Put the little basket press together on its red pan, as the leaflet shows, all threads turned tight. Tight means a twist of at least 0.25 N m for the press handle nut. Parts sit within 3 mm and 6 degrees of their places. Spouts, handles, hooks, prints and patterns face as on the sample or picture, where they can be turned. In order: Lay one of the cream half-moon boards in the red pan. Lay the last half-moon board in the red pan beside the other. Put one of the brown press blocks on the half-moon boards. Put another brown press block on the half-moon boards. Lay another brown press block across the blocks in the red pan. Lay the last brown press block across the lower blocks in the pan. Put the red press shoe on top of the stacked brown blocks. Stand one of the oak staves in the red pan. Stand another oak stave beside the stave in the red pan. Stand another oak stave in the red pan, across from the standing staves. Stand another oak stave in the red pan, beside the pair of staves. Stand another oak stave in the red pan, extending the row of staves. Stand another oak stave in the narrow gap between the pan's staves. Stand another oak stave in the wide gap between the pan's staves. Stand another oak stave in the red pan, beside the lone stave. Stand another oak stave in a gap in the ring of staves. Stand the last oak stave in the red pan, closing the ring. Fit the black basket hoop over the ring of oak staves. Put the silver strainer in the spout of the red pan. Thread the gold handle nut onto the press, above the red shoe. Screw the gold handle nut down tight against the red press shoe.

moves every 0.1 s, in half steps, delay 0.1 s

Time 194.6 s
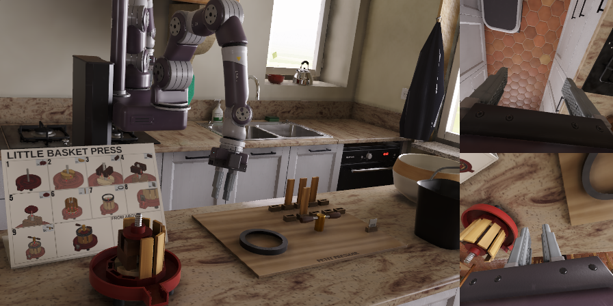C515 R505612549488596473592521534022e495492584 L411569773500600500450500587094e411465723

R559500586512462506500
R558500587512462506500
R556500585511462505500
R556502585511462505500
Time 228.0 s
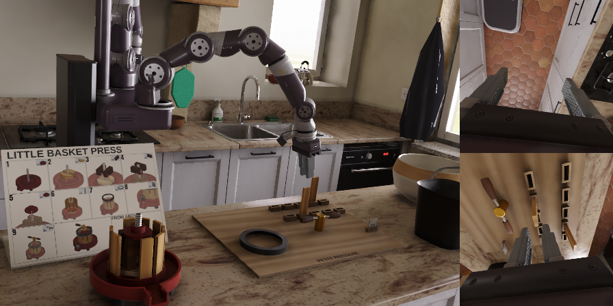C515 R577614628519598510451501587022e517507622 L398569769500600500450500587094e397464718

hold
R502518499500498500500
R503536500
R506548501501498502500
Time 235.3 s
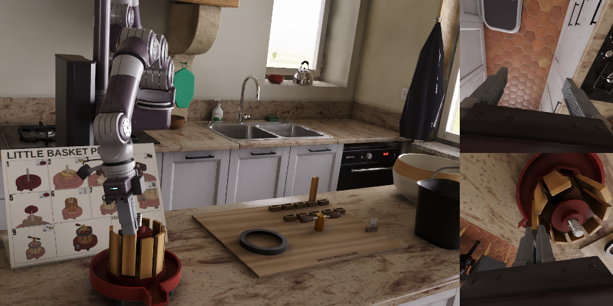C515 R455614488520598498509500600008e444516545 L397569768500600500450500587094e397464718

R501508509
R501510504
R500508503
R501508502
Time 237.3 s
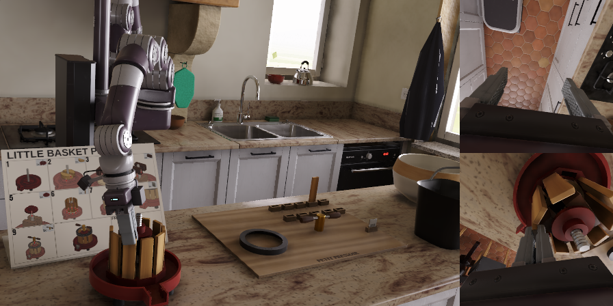C515 R455620489520598498509501600008e444520544 L397569768500600500450500587094e397464718

R501498504500500500508
hold
hold
R500494503
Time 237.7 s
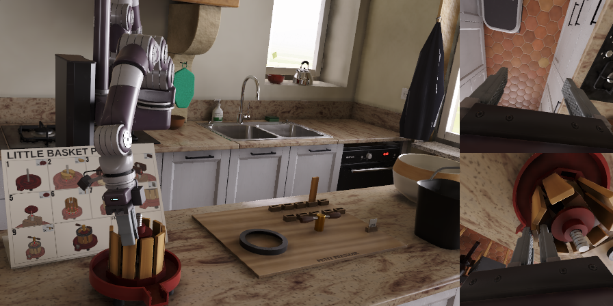C515 R455620489520598498509501600016e444520544 L397569768500600500450500587094e397464718

R497478502
R493456505
R496432508
R504418519
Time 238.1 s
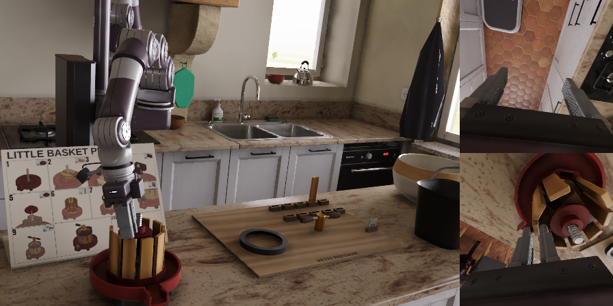C515 R454614489520598498509501600016e443516545 L397569768500600500450500587094e397464718

R527424545500496500500
R553444570501492502506
R567470587501492502500
R575488594501492502500
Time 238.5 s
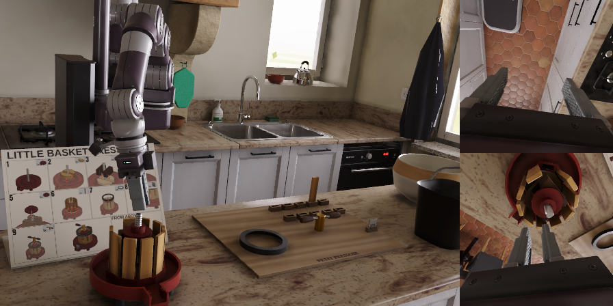C515 R461601499520598498505501600022e446501552 L397569768500600500450500587094e397464718

R573500595502490499500e542452534
R573504595502490499500
R572506594503490500500
R573506595503490500500
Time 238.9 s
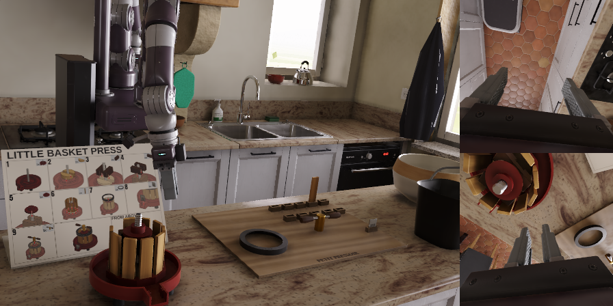C515 R476601517520598499499501600022e455491560 L397569768500600500450500587094e397464718

R571504596502490499500
R573504595500490500500
R573506595500490500500
R573506595502490499500
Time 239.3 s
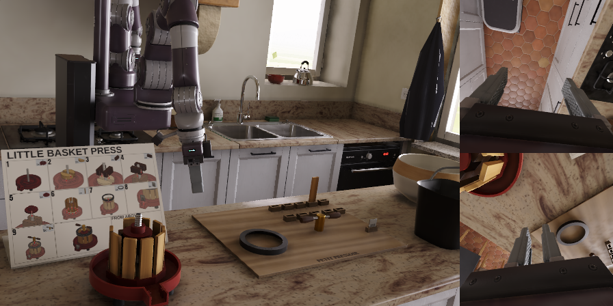C515 R491602536519598500492501600022e465486568 L397569768500600500450500587094e397464718

R572506594502490499500
R572506594502490499500
R572506594502490499500
R570506595503490500500
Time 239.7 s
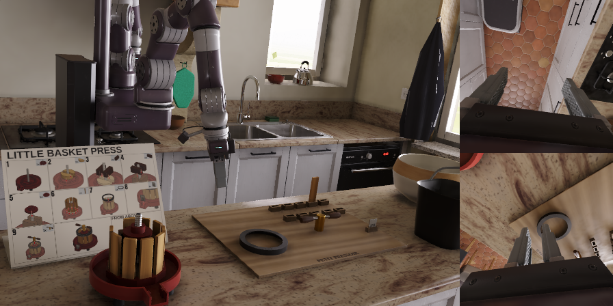C515 R506604555519598502486501599022e475484577 L397569768500600500450500587094e397464718

R572504594502490499500
R572506594502492499500
R574506592502492499500
R574504592502490499500
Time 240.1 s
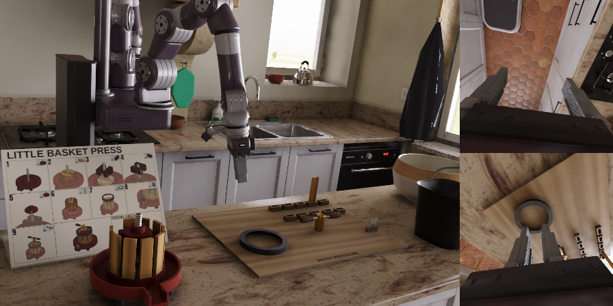C515 R520605574519598503480501598022e486484587 L397569769500600500450500587094e397464718

R574504592502490499500
R574504592502490499500
R574504592502490499500
R574504592502490499500
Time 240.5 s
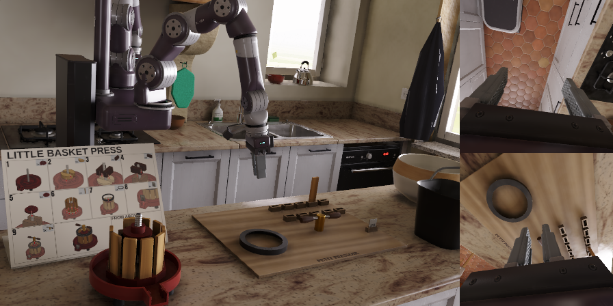C515 R535607593518598505473501596022e497486599 L398569769500600500450500587094e397464718

R574504592502490499500
R574504592502490499500
R574504592502490499500
R574504592500492497500
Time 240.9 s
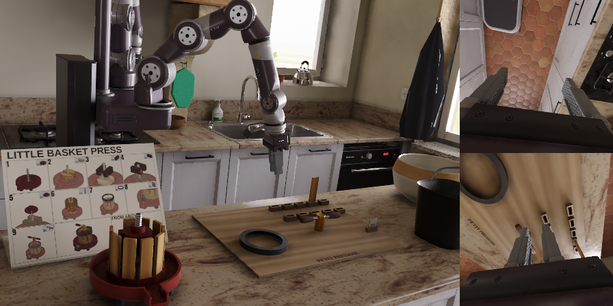C515 R550608612518598506466500594022e506489611 L398569769500600500450500587094e397464718

R574506592500492497500
R572506594502490499500
R572506594503490498500
R574506592503490498500
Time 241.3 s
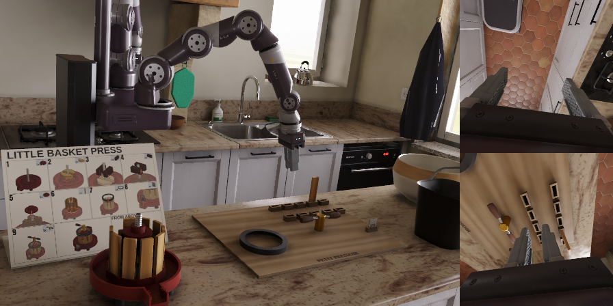C515 R565609631518598507461501592022e512496623 L398569769500600500450500587094e397464718

R574504592502490499500
R571504592502490499500
R571506592500490497500
R566508586500492497500
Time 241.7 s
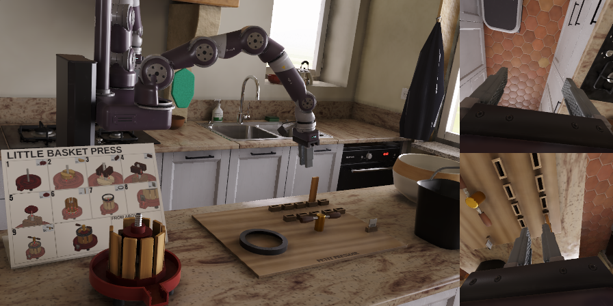C515 R580610649517598509455500589022e518507633 L398569769500600500450500587094e397464718

R550516563503494498500
R530522538
R514516517
R503506505
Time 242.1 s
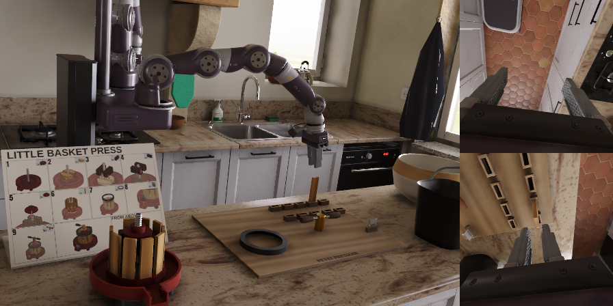C515 R590614661517598510451500587022e521521640 L398569769500600500450500587094e397464718

hold
R497500500499500498500
hold
hold
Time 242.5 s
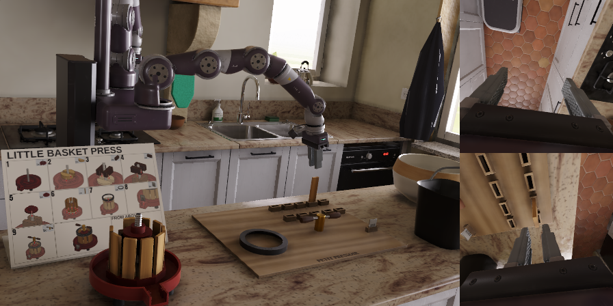C515 R590614661518598510451500587022e521523640 L398569769500600500450500587094e397464718

hold
hold
R498498497
R495498493
hold
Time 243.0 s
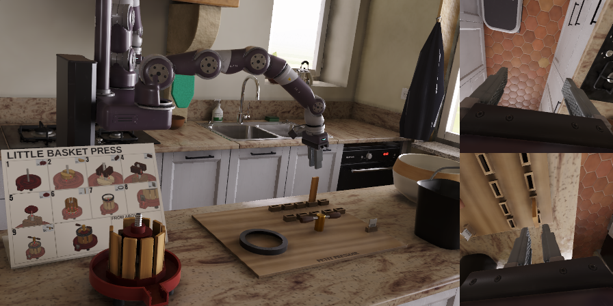C515 R590614661518598510451500587022e521523641 L398569769500600500450500587094e397464718

hold
hold
R501516502
R505534504
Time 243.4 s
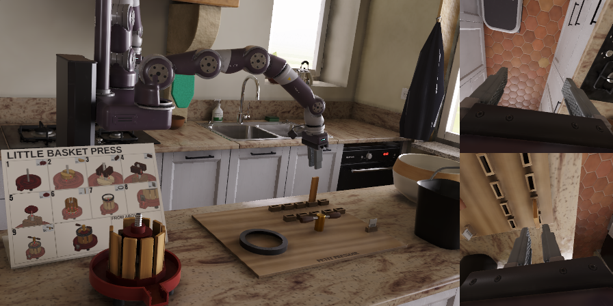C515 R590614661518598510451500587022e521522640 L398569769500600500450500587094e397464718

R506544505
R509544506
R507538503
R503526500
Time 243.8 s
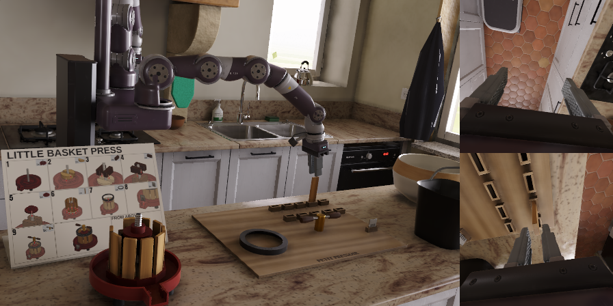C515 R591623662518598510451500587022e522532641 L398569769500600500450500587094e397464718

R500512500
hold
hold
hold
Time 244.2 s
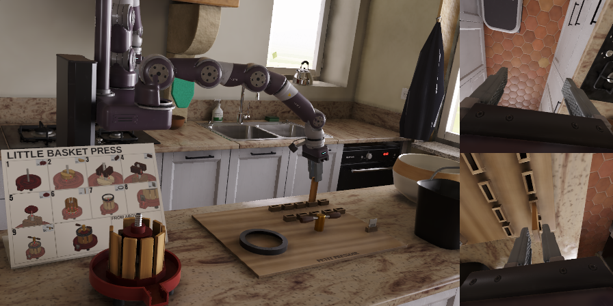C515 R592627662518598510451500587022e523537641 L398569769500600500450500587094e397464718

R499498498500500500478
hold
hold
hold
R499494498
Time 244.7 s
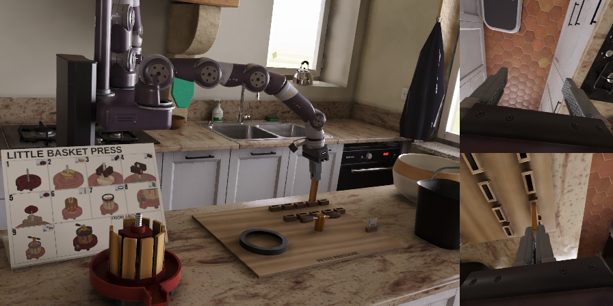C515 R592627662518598510451500587008e523537641 L398569769500600500450500587094e397464718

R499476498
R495458496
R480448482501508502500
R459450463501516504500
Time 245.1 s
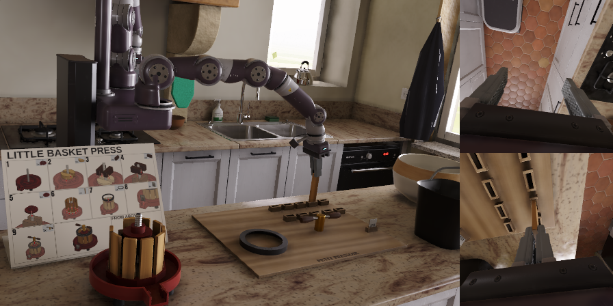C515 R592622662518598510452500588008e522533641 L398569769500600500450500587094e397464718

R433458440502526506500
R416470425500532507500
R411478416500536507500
R409480418501536509500
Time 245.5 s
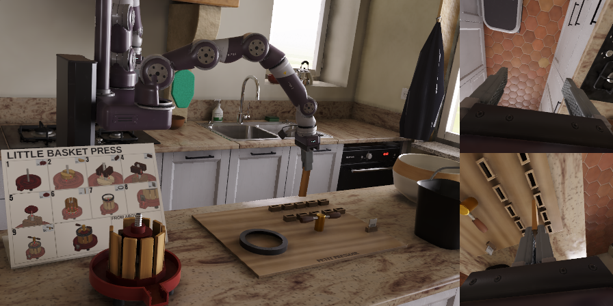C515 R579614649517598508469498595008e519512636 L398569769500600500450500587094e397464718

R410480419501536509500
R412480418499538508500
R412480418499538508500
R409480418499538508500e473446455
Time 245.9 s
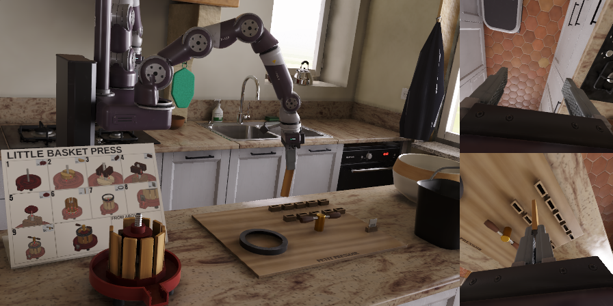C515 R561610632514599504495496600008e513498628 L398569769500600500450500587094e397464718

R409480418500536507500
R409480418499536506500
R411478416499538506500
R409480418497538507500
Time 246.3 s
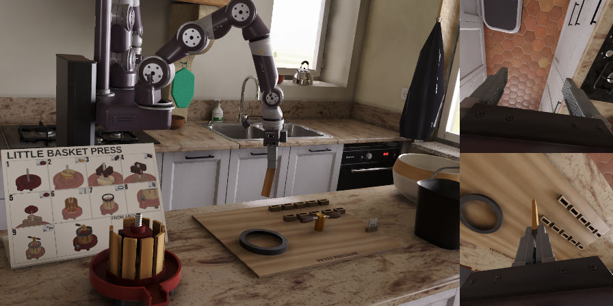C515 R543606616512599501521496598008e506487618 L398569769500600500450500587094e397464718

R412480418497538507500
R412482418498536504500
R410480419498538504500
R410480419496538505500
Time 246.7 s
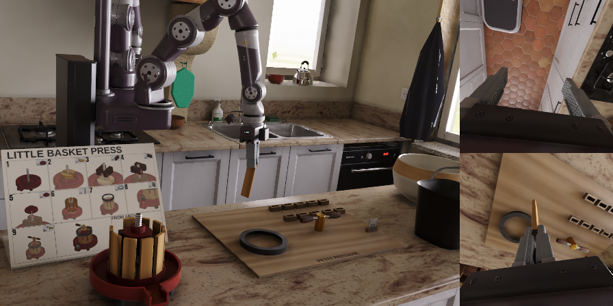C515 R526602599509600498546497589008e498480608 L398569769500600500450500587094e397464718

R410480419496538505500
R410482419495538503500
R411482421497538502500
R411480421497538502500
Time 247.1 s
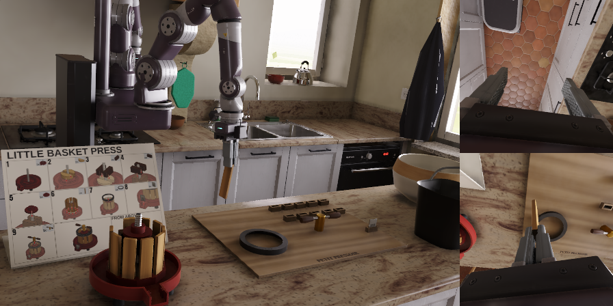C515 R507599583506600494568500573008e487475598 L397569769500600500450500587094e397464718

R410478419495538503500
R410480419495538503500
R410480419495538503500
R411482421495538503500
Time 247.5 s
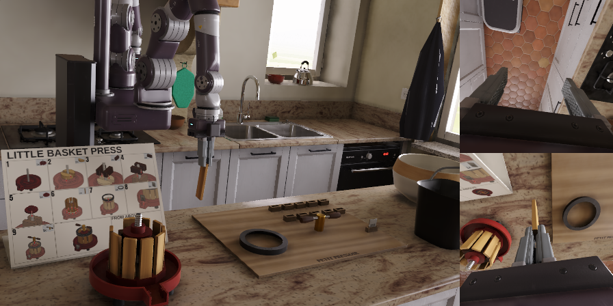C515 R489595566504600491585502553008e474472590 L397569769500600500450500587094e397464718

R410484419494538502500
R410484419494536502500
R410486419494536502500
R409488420494536502500
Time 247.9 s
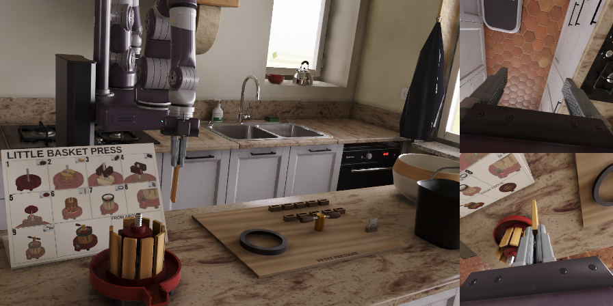C515 R471593550501599487596503529008e462471583 L397569769500600500450500587094e397464718

R407490419494536502500
R410494419493534500500
R415502418494536499500
R419514418494538499500
